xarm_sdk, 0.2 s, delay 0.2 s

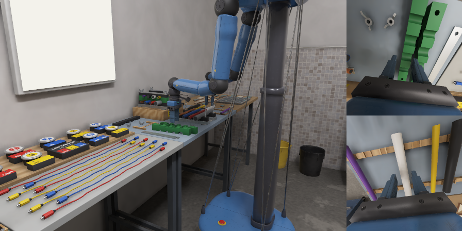R 443 -463 61, 0 0 -100, 100 1 0, 40. L 420 129 65, 0 0 -100, -1 100 0, 42. Base. Camera -359 1423 456, 51 -83 -23, -86 -52 -1
right.set_servo_cartesian([443.1, -462.9, 61.3, -179.9, -0.1, 90.4])
right.set_gripper_position(358)
left.set_servo_cartesian([420.0, 129.5, 64.7, -179.9, 0.2, -179.6])
left.set_gripper_position(377)
base.move(0.0, 0.0, 0.0)

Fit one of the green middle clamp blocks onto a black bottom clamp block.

right.set_servo_cartesian([443.2, -462.3, 61.2, -180.0, 0.0, 90.4])
left.set_servo_cartesian([419.8, 133.5, 65.4, -179.9, 0.1, -179.6])
left.set_gripper_position(314)
